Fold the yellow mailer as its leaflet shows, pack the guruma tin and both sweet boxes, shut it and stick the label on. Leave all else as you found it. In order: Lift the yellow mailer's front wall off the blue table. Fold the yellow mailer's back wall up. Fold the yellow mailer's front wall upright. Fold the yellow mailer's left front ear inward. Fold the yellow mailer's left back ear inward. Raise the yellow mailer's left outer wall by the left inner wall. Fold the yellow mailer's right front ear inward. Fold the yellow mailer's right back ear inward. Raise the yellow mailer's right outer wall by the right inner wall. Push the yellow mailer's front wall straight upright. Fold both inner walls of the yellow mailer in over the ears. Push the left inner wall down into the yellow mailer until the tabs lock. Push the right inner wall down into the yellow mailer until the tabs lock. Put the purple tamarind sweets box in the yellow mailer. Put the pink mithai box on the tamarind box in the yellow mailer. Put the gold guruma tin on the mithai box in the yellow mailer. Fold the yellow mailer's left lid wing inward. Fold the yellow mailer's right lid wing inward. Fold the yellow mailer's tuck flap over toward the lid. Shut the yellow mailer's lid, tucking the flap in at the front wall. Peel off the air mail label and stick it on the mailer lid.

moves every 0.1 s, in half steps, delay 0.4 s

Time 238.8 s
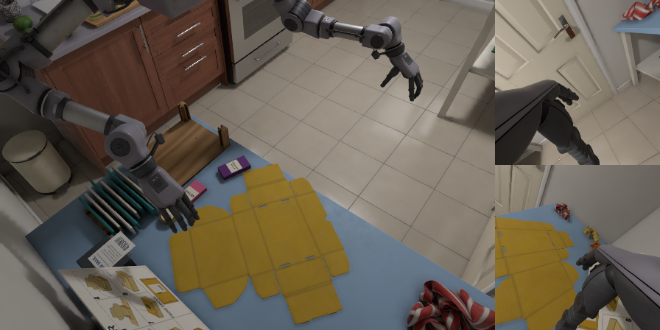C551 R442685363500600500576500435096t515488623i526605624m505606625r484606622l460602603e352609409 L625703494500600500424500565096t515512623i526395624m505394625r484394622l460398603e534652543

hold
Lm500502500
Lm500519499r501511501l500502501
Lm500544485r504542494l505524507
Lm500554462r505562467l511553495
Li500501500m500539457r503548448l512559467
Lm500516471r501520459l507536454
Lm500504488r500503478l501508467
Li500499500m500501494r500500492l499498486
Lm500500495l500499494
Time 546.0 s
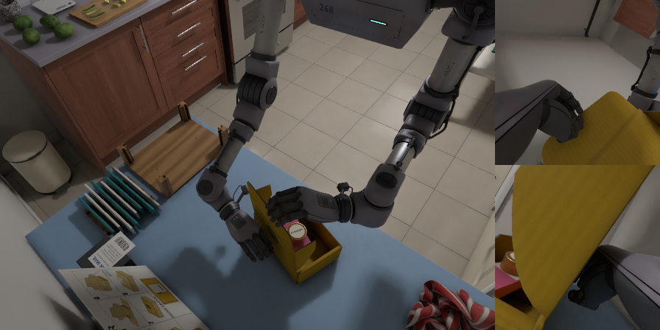C551 R499724350547577458542438433013t515533625i522560625m505560626r488561621l469562610e497650436 L506670349415551491552585495003t518452618i522432626m505436625r488440622l469439610e608656413

R506502501 Lt499494497m500508497
Li498520493
R501500502
hold
L501500502500500500500
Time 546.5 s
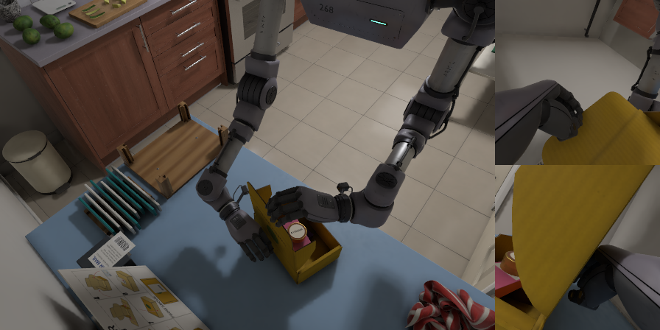C551 R499724350547577458542438433013t515533625i522560625m505560626r488561621l469562610e497650436 L505670349415551491552586495000t519447616i522433626m505437625r488441622l469440610e608656413

hold
Lt500495498i499518494m500508497r500502500l501503500
Lt500496499i499516495
Lt500495498m500506498r500502500
Lt500503501i499511496m500501499r500497500l499497500
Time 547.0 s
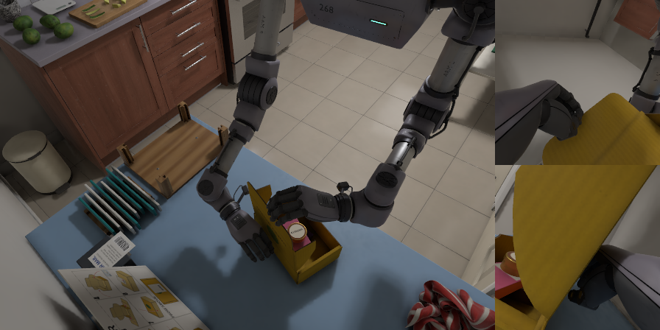C551 R499724350547577458542438433013t515533625i522560625m505560626r488561621l469562610e497650436 L505669349414550491551586495000t518445615i522438624m505441624r488441622l469440610e608656413

Lt498521507i500497500m500491501r499488500l498489501
Lt498531509i501486501m500485502r498483500l497485500
Lt498532508i502484501m500487501r499488500l497483499
Lt499524503i501486500m500488501r499490500
Lt499513501i500495500m500493500
hold
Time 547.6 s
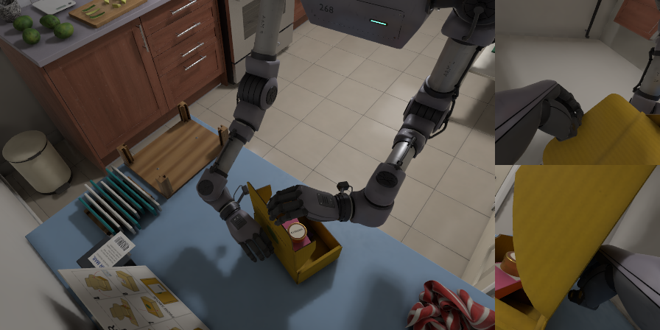C551 R499724350547577458542438433013t515533625i522560625m505560626r488561621l469562610e497650436 L505669349414551491551586495003t517454619i522436625m505436624r488435622l468435610e607656413

Li500502500m500499500
hold
hold
L495506496502502493500
L488510491507502485500
L491512484508502484500
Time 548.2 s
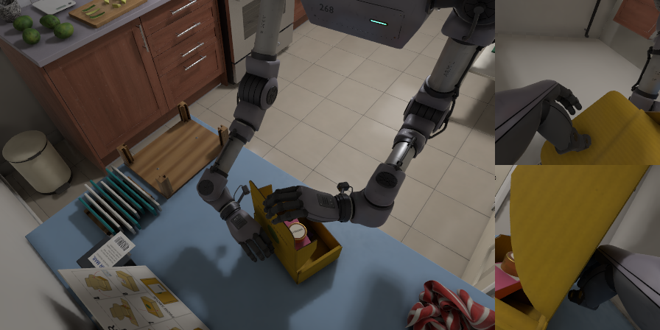C551 R500724350547577458542438433013t515533625i522560625m505560626r488561621l469562610e497650436 L506670349414551491552586495047t515484625i523422625m505422625r486422622l465421609e608656413

L498512484508502487500t500498500i500501500m500501500r500501500l500501500
L514508495504502492500t500496500i500502500
L526498511t500491499i500504500m500503500r500503500l501503500
L531496522t501483497i499509499m500505499
L528498521t502479495i499512498m500507498r500504500l501504500
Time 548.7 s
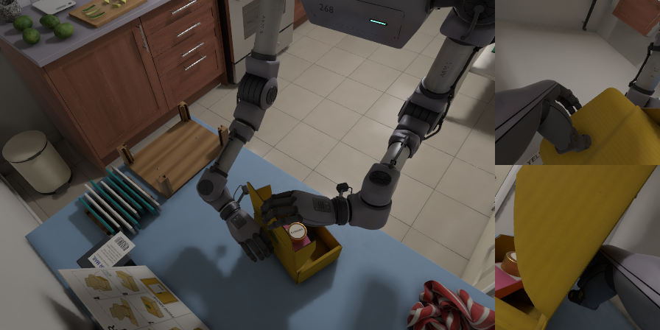C551 R499724350547577458542438433013t515533625i522560625m505560626r488561621l469562610e497650436 L504673347419559495559581498047t515484625i523422625m505422625r486422622l465421609e604656412

L527498520t501483496i499511498m500507499
L529500519t499510503i500497501m500499501
L529502519t498513503m500500501r500503500l501503500
L527502520t499505501i500501500m500499500r501506500l501506500
L524502519t501490498i499507499m500502500r501506500l501506500
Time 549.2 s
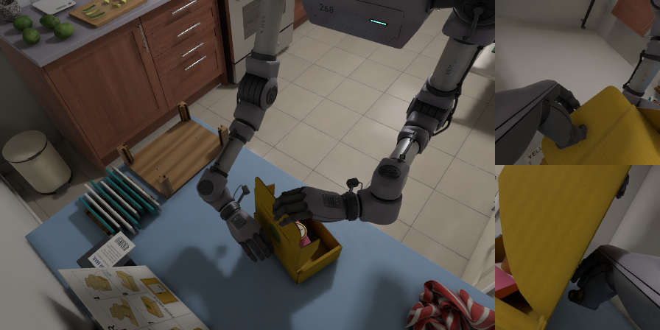C551 R499724350547577458542438433013t515533625i522560625m505560626r488561621l469562610e497650436 L511672350421561496561579499020t517466621i522432624m505429624r487426622l466426609e610656414

L522504516t502481495i499511498m500504499
L518504514t502478493i499512497m500505499
L514502512t502482492i499511496m500505498
Lt500491497i499509497m500505499l500501500
Lt499500501i500505499m500502500r500504500l501504500
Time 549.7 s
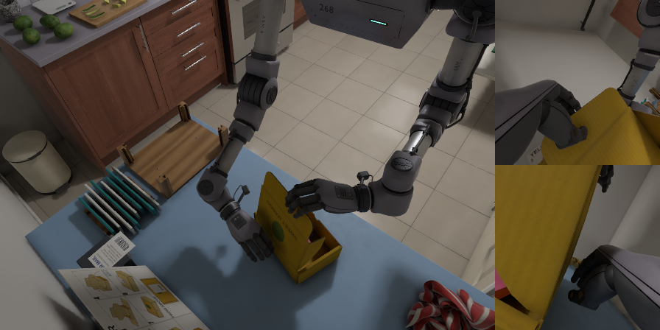C551 R499724350547577458542438433013t515533625i522560625m505560626r488561621l469562610e497650436 L518673356421561496561579499020t516467623i522433625m505430625r487433622l468432609e619654418

L500500500t498504502i500504499m500499501
Lt498505502i500504499m500499501r500504500l501504500
Lt498506502i500502500m500499501r500503500
hold
R506500505 Lt500497499i500504499m500501500
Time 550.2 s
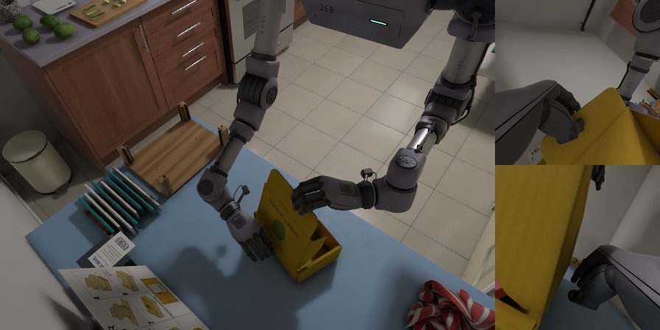C551 R499724350547577458542438433013t515533625i522560625m505560626r488561621l469562610e497650436 L521673358421561496561579499005t517457620i522437624m505436623r488436622l468436609e622652420

R513500511500502500500 Lt501491497i499506498m500502499
R513502511 Lt501490497i499507498m500502499
Lt501495499i500506499m500501500
Lt501493498i499508498m500502500l500501500
Lt501489496i499510497m500503500
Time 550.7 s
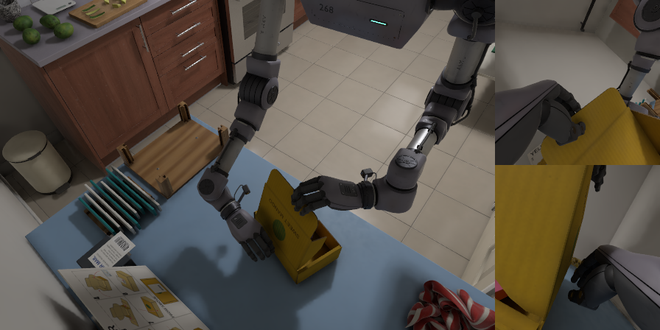C551 R500724351547577458541438433013t515533625i522560625m505560626r488561621l469562610e498650436 L521673358421561496561579499009t515461622i522438624m505436624r488440622l469439609e623652420

Lt501486494i499512496m500503499
Lt501483492i499514495m500503499
L500500500t502481491i499515494m500503499
Lt502481490i499516494m500502499
Lt502479490i498519493m500504499r500501500
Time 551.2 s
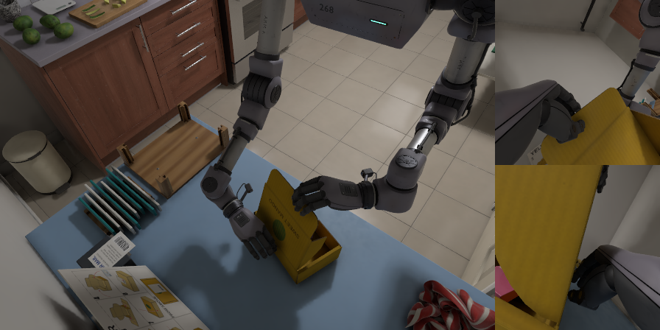C551 R501724352547577457541438433013t515533625i522560625m505560626r488561621l469562610e500651439 L521673358421561496561579499004t516458622i522438625m505439624r488440622l469439609e623652420

Lt501480490r500503500l501502500
Li498520493l501503500
R499498498 Lt501480490i498521492m500503499r500503500
hold
hold
Lt501478489i498522491r500501500l500501500
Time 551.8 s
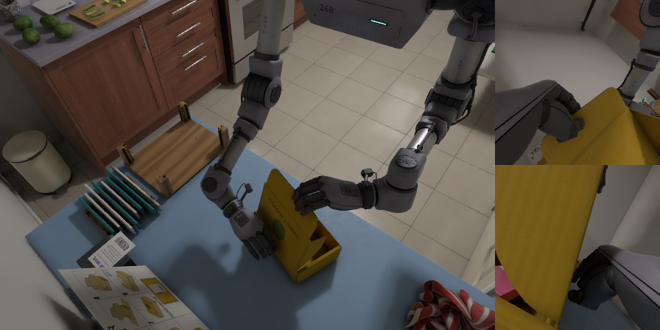C551 R501724352547577457541438433013t515533625i522560625m505560626r488561621l469562610e500651439 L521673358421561496561579500000t517456621i522438625m505444622r488441622l469440609e623652420

hold
R501500502 L502502503496502505500
R501500504500504500500 L510506510489502518500
R500500507 L517510517484502529500
L523512518483502527500
L521514515485502523500
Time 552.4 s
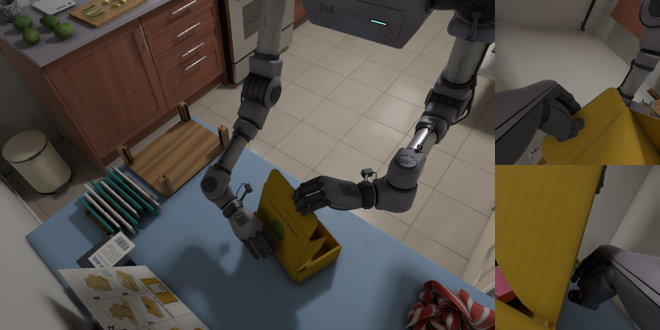C551 R501724352547577457541438433013t515533625i522560625m505560626r488561621l469562610e500651439 L521673358421561496561579499000t516456621i522439625m505445622r488445622l470443609e623652420

L523520515489502518500
L523524515492502513500
Ri500501500 L522528513491502512500t500479490m500504499r500501500l500501500
L517530510491502512500
L510534507492502513500
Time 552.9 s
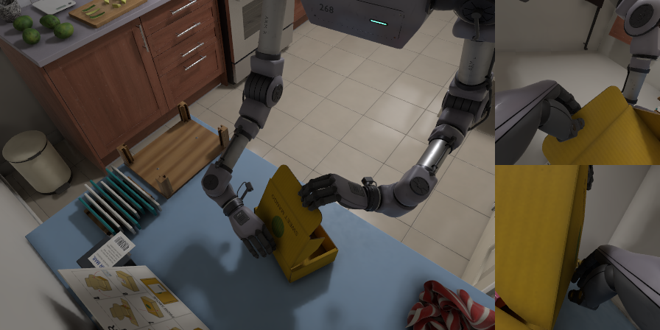C551 R501724353546577456540438432012t515533625i522560625m505560626r488561621l469562610e501652441 L525676362409541491542590488000t516456621i522439625m505444623r489445622l470443609e632651415

L504538505491500514500
Ri500502501 L494540499489500513500t500484492i498525490m500506497
L484540495491500512500
Ri500502501 L474534489493500510500
L472528486493502508500
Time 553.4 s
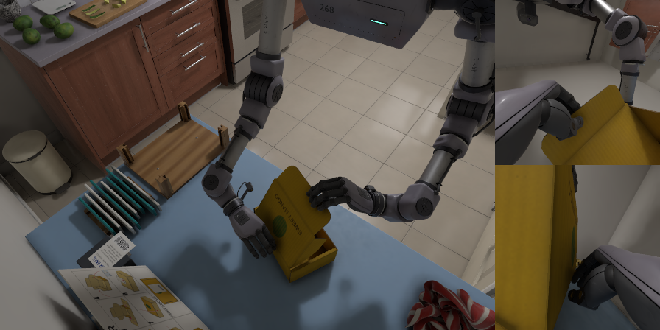C551 R501724352546577456540438432012t515533625i522559625m505560626r488561621l469562610e501652441 L531682364405529489530594482000t516452620i522438626m505443624r489446622l470444609e633650412

L470522483t501480490i498521491m500507496
L470518483
Ri500502500 L469518481
L469518481
Ri500501500 L469520481i498519492r500503498
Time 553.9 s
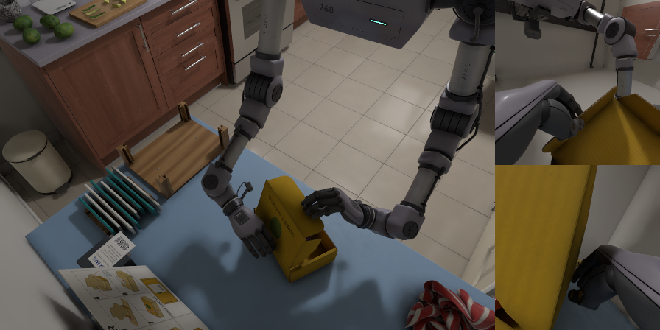C551 R501724353546577456540438432013t515533625i522561626m505560626r488561621l469562610e501652441 L526689362402516487519595475000t515456622i522441625m505443624r489446622l470444609e622655405

L475522483
R503500500 L488518491i498521491m500511496r500505498
Lt504474486i498520492m500509498
hold
hold
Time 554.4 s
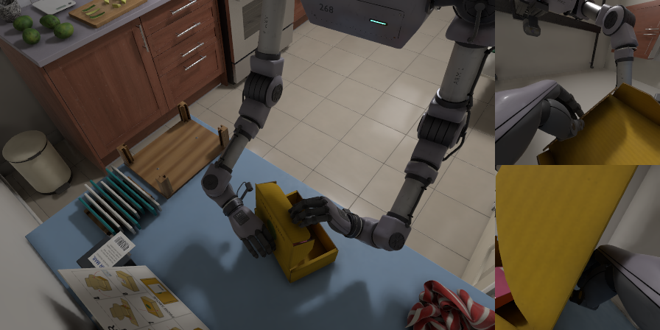C551 R501724353546577456540438432013t515533625i522561625m505560626r488561621l469562610e501652441 L518692358402514488517595475002t515457623i522439626m505439623r488444622l470444609e613656399

hold
hold
Ri500500501
Ri500499500
Ri500500499
hold
hold
Ri500501501
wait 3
L511508504504500492500t502484493i499512496m500506499r500504499
L519500513505500494500t500497499i500502500m500501500r500501500
L523496518505502494500t500501500i500499500m500499500r500499500
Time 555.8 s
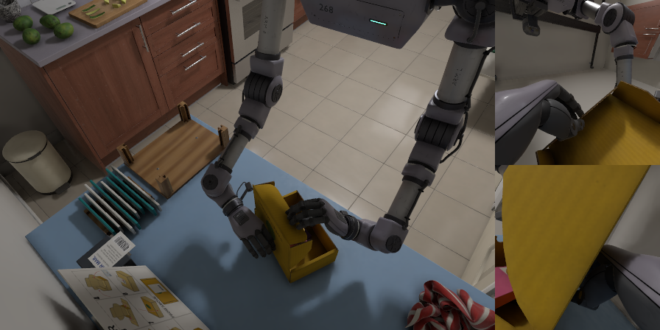C551 R501724352546577456540438432013t515533625i522560625m505560626r488561621l469562610e501652441 L517692357402514488517595474003t515457623i522439626m505439624r488443622l470444609e611657398

L519492516505502496500t500499500
L515488514505502496500t500500499l500499500
L514488512502502493500
Ri500501500 L514490509501502494500t500503500i500498500m500497500r500497500l499497500
L513490508502502496500m500498500r500498500
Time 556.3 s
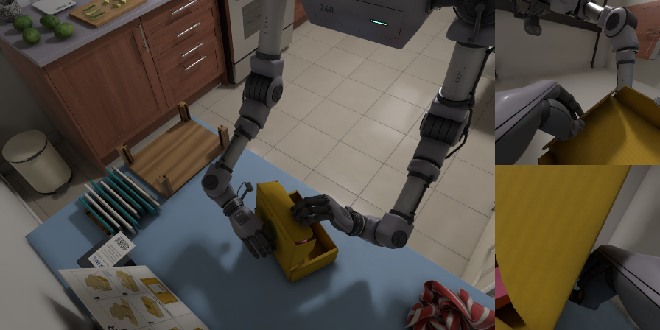C551 R501724352546577456540438432012t515533625i522560625m505560626r488561621l469562610e501652441 L521691359402516489518596477005t515458623i522437626m505439624r488443623l470444609e614656400

L513490508502502496500t500507501i500495499m500494500r499494500l499494500
L519490509501502494500t500507501i500499499m500497501r500496500
L531490515t500510501i500496499m500494501r499493499l498492500
L543492521500502497500i500499500r500496499l499495500
L549492523500502497500t500509501i500495500m500494501r499494500l499494500
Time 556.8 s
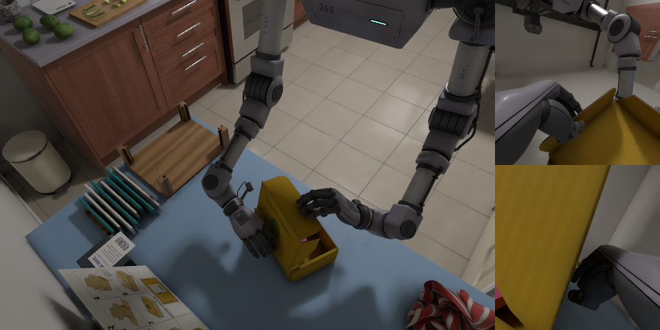C551 R501724353546577456540438432013t515533625i522561625m505560626r488561621l469562610e501652441 L525688362402520490521595479010t515460623i522434626m505436624r488440622l469441609e621655405

Ri500499500 L543486521501502494500t500506501i500499500m500496500r500497500
L509460508503508483500t500507500i500497500m500494500r500495500l499494500
L469434495504514472500t500508500i501495500m500492500r499493500l498493500
L447426489504518462500t500510500i501491500m500490500r499490500l498491500
L441432487505518456500t500511500i501490500m500490500r499489500l498493500
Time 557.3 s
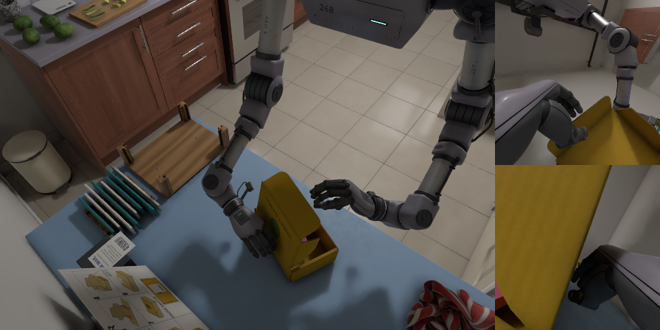C551 R501724353546577456540438432013t515533625i522561625m505560626r488561621l469562610e501652441 L535685367403524492525594479030t515473624i523429625m505427625r487432622l467431609e631652409

L435448483507518455500t500511500i501490500m500490500r499490500l498490500
L441472484506516458500i501494500m500494500
L463488487504510472500m500498500l499496500
L489498496502502489500m500502500
hold
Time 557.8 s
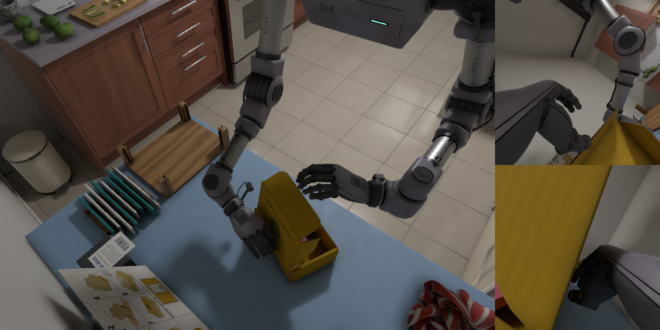C551 R501724353546577456540438432012t515533625i522560625m505560626r488561621l469562610e501652441 L525670366416553508551583477055t515487624i524418625m505414625r486419622l465420609e633651412

Lm500503500
R498500501500502500500 L499504498500500500500
R498500504500506500500 L496514498
R497502510500508500500 L496524498500502497500m500501500
R498502514500510500500 L508528504
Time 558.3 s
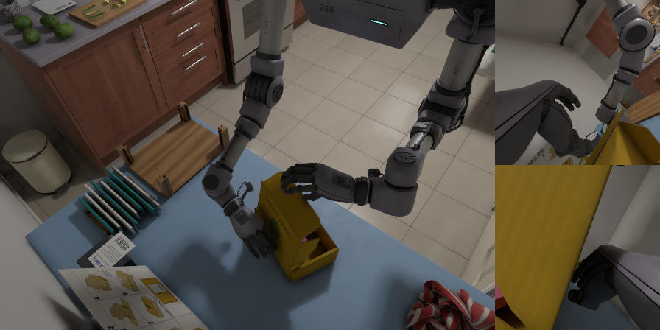C551 R501724353546577456540438432012t515533625i522560625m505560626r488561621l469562610e501652441 L519668364427566514563574475064t515492624i524414625m505412625r486414622l464414609e616655413

R497500512500510500500 L523526511500500497500
R500500507499506498500 L532526516
L532526516499500496500
L531528515501500494500
L528530514501500494500t500502500
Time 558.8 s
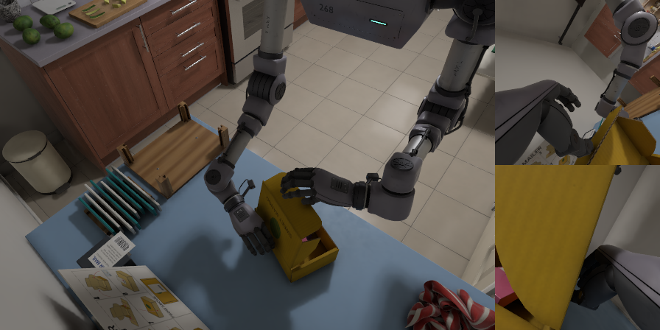C551 R500724355543577454535438430012t515533625i522560625m505560626r488561621l469562610e504654445 L520673365428567515563573475062t515492624i524414625m505414625r486414622l464414609e616655413

L525534514501500494500
L521536512501500492500
L516538508501500492500
L512540506500500493500t500499500i500501500
L507542502501500494500m500501500
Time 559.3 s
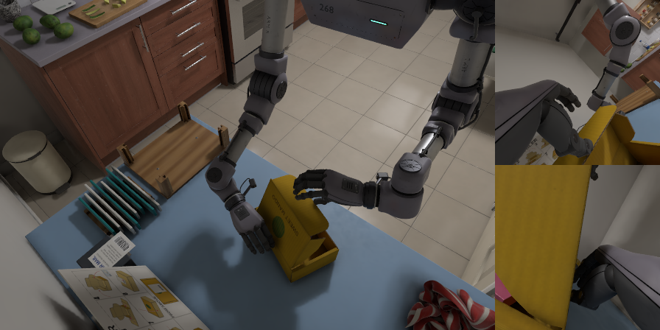C551 R500724355543577452534438429012t515533625i522560625m505560626r488561621l469562610e504654447 L528680369431571515567570476062t515491624i524414625m505414625r486414622l464414609e626653415

L501544502501500494500t500498500i500502500m500501500r500502500l500502500
L493542498501500494500t500496500i500502500r500504500l501505500
L488542494501500494500t500492500i500504500m500502500r500505500l501505500
L484540489t501491500i500505500m500503500r500503500l500501500
L482536489t501491500i500505500m500504500
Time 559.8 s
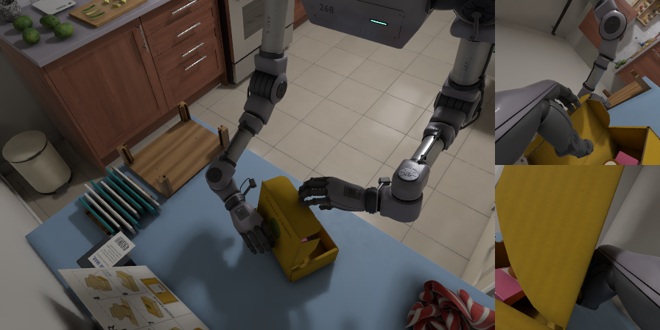C551 R500724355543577452534438429012t515533625i522560625m505560626r488561621l469562610e504654447 L532692371435574516571567476063t515492624i524415625m505414625r486414622l464414609e627652416

L487522492t500503500i500499500
Li500498500m500501500
Lr500502500
Lr500502500
L500496500t500502500i500499500
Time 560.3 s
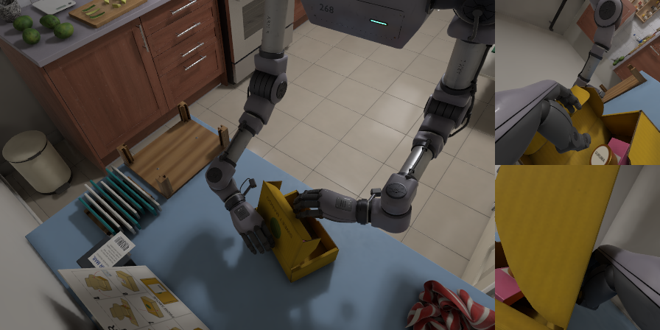C551 R500724355543577452534438429012t515533625i522560625m505560626r488561621l469562610e505654447 L529702369437576516572565476047t516482624i523421625m505418625r486416622l465418609e621654414

L502472499
L502446499t500502500i500498500m500499500r500501500l500499500
L500432500500498500500
L499430498m500498500r500499500l500498500
L498428497500498503500t500502500i500499500m500498500r500497500
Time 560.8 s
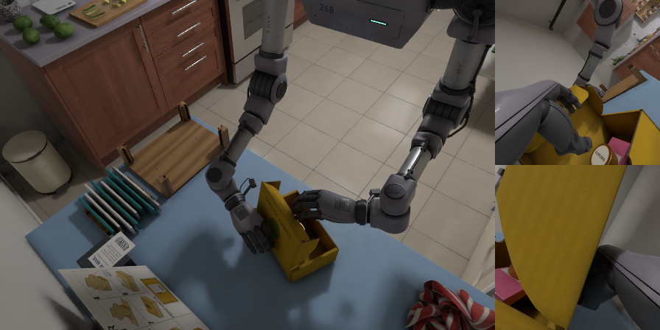C551 R500724355543577452534438429012t515533625i522560625m505560626r488561621l469562610e504654447 L528701369437576516573565476055t515488624i524418625m505418625r486417622l465418609e620654414

L494426495501498504500i500499500
L488432491501498504500t500503500i500497500m500498500r500497500l500498500
L481440487499498506500t500501500i500498500l500499500
L466462480t500502500i500498500m500498500r500498500l500498500
L454482474501500504500
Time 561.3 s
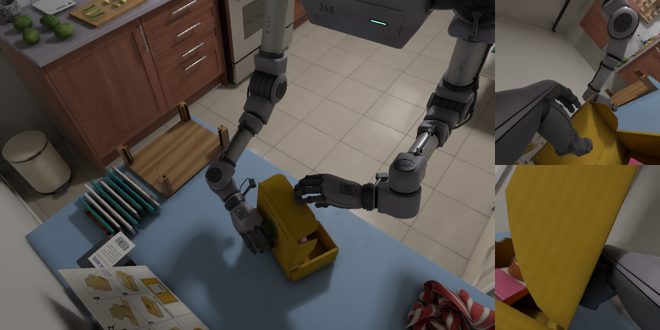C551 R500724355543577452534438429012t515533625i522560625m505560626r488561621l469562610e504654447 L528682368436576514572565477059t515490624i524416625m505416625r486416622l464415609e623653417

L449494471501498504500t500502500i500498500m500498500r500498500l500501501
L453496473501498504500l500500501
L471498484500498503500l500499500
Lt500502500
Ri500501500 Lt499502500
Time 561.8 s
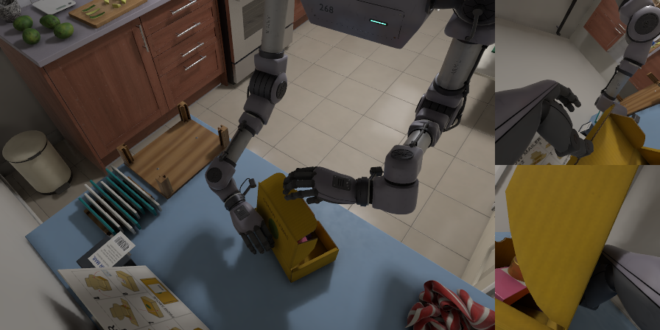C551 R500724355543577452534438429012t515533625i522560625m505560626r488561621l469562610e505654447 L520671363433573514570568478064t515493624i524414625m505414625r486413622l463413609e616655415

hold
L501498502
L512492506
L520484510
L513478508
